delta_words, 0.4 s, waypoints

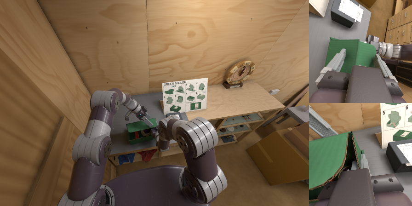R 6 787 487, -22 33 92, 97 2 23, 6. L -37 699 456, 60 78 -17, 22 -37 -90, 88. Base. Camera 1795, 0 75 67, 100 0 0

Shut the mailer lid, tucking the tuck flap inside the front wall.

R up 1 away 1 tipnear 1 open 16 L down 2 near 2 tipaway 0 close 1 B500500500
